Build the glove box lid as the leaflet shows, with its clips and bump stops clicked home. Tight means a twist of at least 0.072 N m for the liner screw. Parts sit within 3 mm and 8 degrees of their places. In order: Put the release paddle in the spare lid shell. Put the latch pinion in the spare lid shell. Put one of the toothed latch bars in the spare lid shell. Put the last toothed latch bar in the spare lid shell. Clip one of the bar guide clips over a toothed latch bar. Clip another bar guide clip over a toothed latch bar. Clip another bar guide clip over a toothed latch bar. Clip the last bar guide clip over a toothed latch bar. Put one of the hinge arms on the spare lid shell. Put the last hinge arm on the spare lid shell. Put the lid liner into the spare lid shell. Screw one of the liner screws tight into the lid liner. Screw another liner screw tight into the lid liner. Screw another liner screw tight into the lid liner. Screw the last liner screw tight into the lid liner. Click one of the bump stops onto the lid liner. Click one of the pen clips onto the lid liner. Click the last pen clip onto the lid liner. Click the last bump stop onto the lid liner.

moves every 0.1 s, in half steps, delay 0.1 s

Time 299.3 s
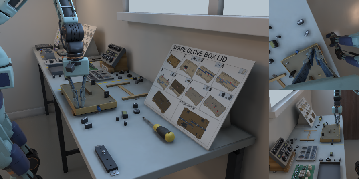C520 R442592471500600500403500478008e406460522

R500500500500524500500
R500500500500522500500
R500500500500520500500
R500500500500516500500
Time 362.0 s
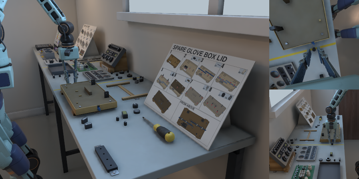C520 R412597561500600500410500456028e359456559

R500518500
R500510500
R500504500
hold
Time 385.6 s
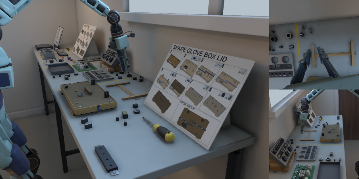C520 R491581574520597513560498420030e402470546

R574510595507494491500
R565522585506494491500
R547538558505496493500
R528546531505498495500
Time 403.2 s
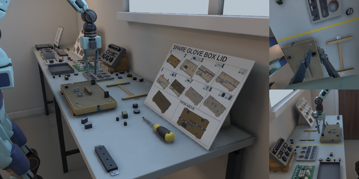C520 R446581560499600499590501544028e389451531

R545502612
R545500612
R545500612
R545500610
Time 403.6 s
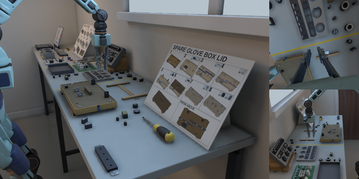C520 R456581584499600499590501544028e396463544

R545500612
R547502611
R544512604
R540522591
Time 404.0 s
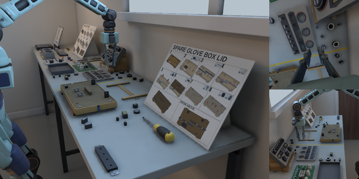C520 R466582608499600499590502544028e403482556

R526536563
R515544535
R510536516
R505524507
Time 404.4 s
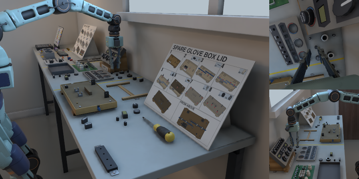C520 R469591617499600499590501544028e406498561

R502512500
hold
hold
hold
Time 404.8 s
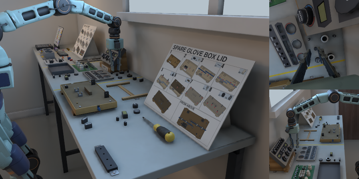C520 R470592617500600499590500544028e407499561

hold
R502502500
R502508500
R506516499
R511520498
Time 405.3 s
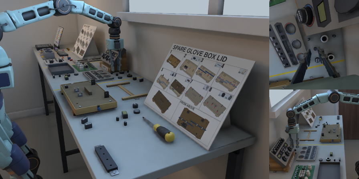C520 R470593617500600500590500544028e407500561

R509524497502500500500
R504524499
R500518500
R500512500
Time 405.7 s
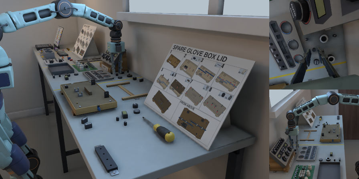C520 R471598617500600500590500544028e408503561

hold
hold
hold
R500500500500500500472
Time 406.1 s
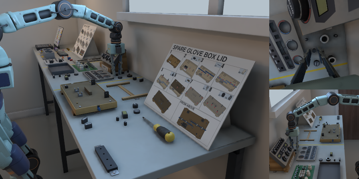C520 R471599617500600500590500544028e408503561

hold
hold
hold
hold
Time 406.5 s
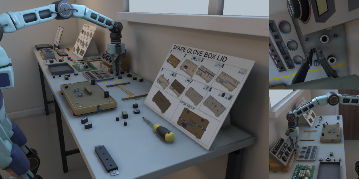C520 R471599617500600500590500544015e408503561

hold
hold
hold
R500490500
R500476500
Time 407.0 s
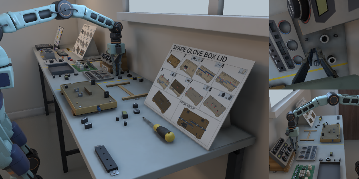C520 R471599617500600500590500544015e408503561

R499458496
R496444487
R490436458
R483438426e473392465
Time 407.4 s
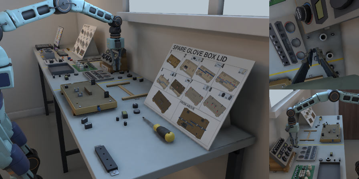C520 R470588613500600501590500544016e406491558

R478458399e471390455
R472484384e474402445
R469498378e479418442
R469500378e481432442
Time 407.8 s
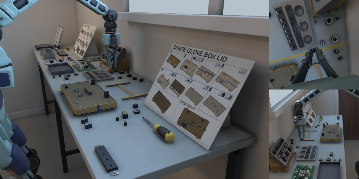C520 R465582589500600501590499544015e400469546

R469502378496500501500e481442442
R469502378e483448443
R469502378e483452443
R471500378e483458445
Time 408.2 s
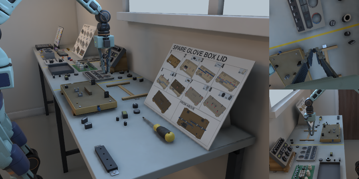C520 R458582562500600501590500544015e396456533

R471500376e481464444
R471500378
R471500376
R471500376
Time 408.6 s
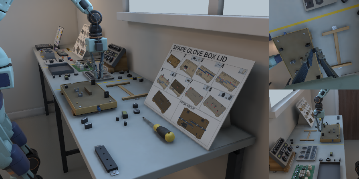C520 R451582535500600500590500544015e392449520

R471500376
R471500378
R471500378
R473500380498500500500
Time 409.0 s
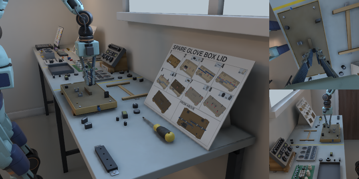C520 R444582508500600501590500544015e388444507

R472500382
R475502393
R481506416
R486510437
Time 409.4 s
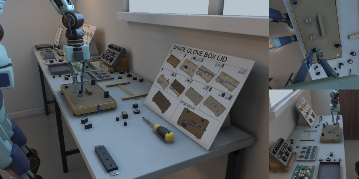C520 R438583485500600501590500544015e386443498

R493516468
R499518492
R502512502
R500504502
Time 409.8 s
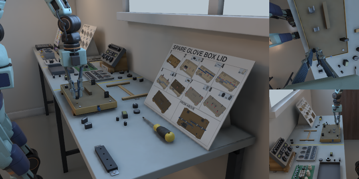C520 R438586481500600500590501544015e389444496

hold
R500500500
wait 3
R500502500
R500506500
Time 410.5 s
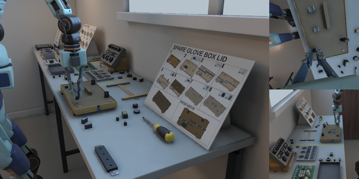C520 R437586481500600500590500544015e389444496

R500510500
R500512498
R498512498
R498512500
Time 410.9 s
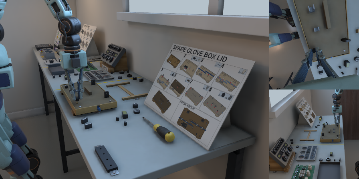C520 R437588481500600500590500544015e391445495

R498512500500502500500
R500510500500506500500
R500510498500516500500e510506512
R500512498500524500500e512506514
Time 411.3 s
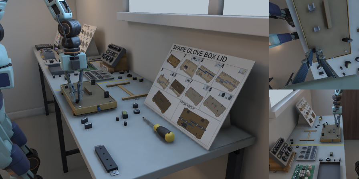C520 R437589481500600500591500541015e392446496

R500512500498536502500e512506512
R500512500500548502500e512508514
R500512500500552500500
R498512500500552500500
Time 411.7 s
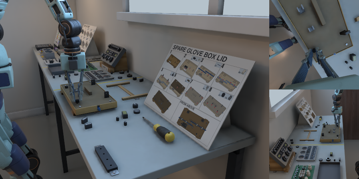C520 R437589481500600500599500512015e392446499

R498512500500554500500
R498512500500554502500
R498512500500554502500
R500506500500554500500
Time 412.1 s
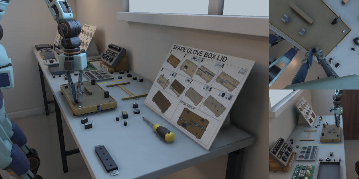C520 R437590481499600499596501473015e394447503

R500500500500500500500
hold
hold
hold
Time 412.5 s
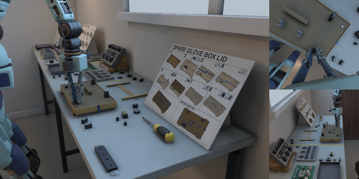C520 R437590481499600499595501469014e394447502

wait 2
R500506500
R500512500
R500516500
R500520500
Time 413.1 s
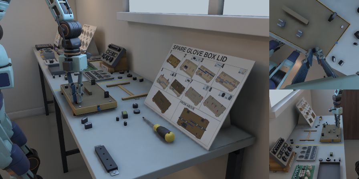C520 R437591481499600499595500468014e394447502

R500520500
hold
R500514500
R500508500
R500504500
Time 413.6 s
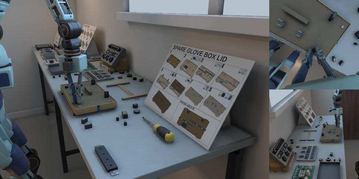C520 R437591481499600499595501468014e394447502

R500502500
hold
hold
R500500500
R500496500
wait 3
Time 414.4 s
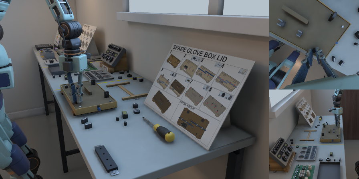C520 R437591481499600499595501468014e394447502

R500500500
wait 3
R500500500500500500510
R500500500500500500509
hold
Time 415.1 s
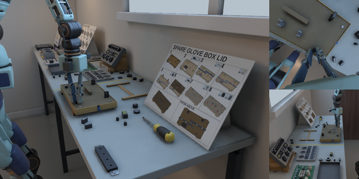C520 R437591481499600499595501468025e394447502

hold
hold
hold
R500490500
R500480500
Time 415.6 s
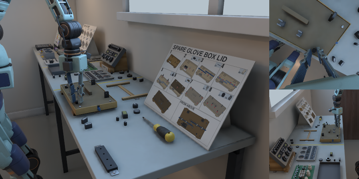C520 R437590481499600499595501468024e393447502

R500464500
R500450500
R500432500
R498416500500500500540
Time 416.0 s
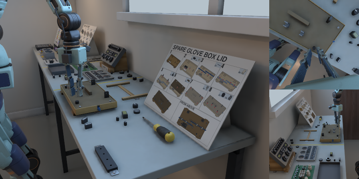C520 R437579480499600499595500468024e385442503

R493402503500500500540
R485396504500500502540
R471408505500500502540
R458430508500500502540
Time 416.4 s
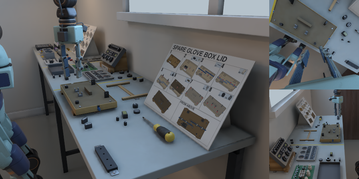C520 R434558481500600499595500468059e366435501

R448462510500500502540
R450488510500500502540
R462500508502500502540
R477500504502500500537
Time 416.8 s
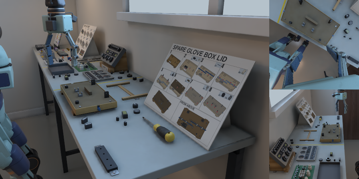C520 R424553483499600499595500468116e353433498

R489500502
hold
hold
hold
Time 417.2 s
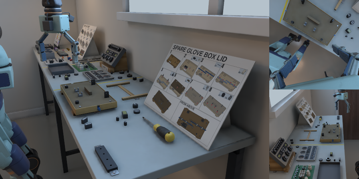C520 R423553484499600500595500468138e351433497

hold
hold
hold
hold
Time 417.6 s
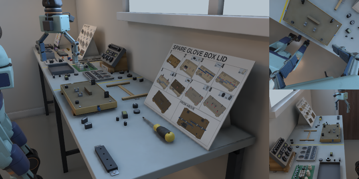C520 R422553484499600500595501468138e352433497

hold
hold
hold
hold
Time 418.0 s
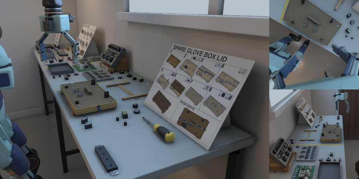C520 R422553484499600500595501468138e352433497

done
